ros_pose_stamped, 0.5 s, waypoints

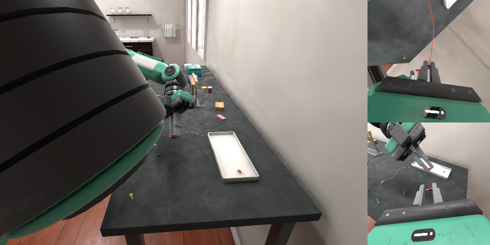R 442 118 124, 87 33 -36, 44 -86 27, 20. L 515 152 136, -9 -83 -55, 56 -50 66, 7. Camera 479 -327 436, 11 87 -48, 99 -13 -1
right_pose: {position: {x: 0.4420, y: 0.1181, z: 0.1237}, orientation: {x: -0.781, y: -0.264, z: -0.565, w: 0.020}}
right_gripper: {position: 0.0197}
left_pose: {position: {x: 0.5152, y: 0.1518, z: 0.1363}, orientation: {x: 0.849, y: 0.238, z: -0.174, w: 0.439}}
left_gripper: {position: 0.0066}

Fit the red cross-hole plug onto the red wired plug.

right_pose: {position: {x: 0.4496, y: 0.1238, z: 0.1413}, orientation: {x: -0.671, y: -0.395, z: -0.627, w: 0.021}}
right_gripper: {position: 0.0182}
left_pose: {position: {x: 0.5156, y: 0.1514, z: 0.1361}, orientation: {x: 0.849, y: 0.239, z: -0.174, w: 0.438}}
left_gripper: {position: 0.0000}
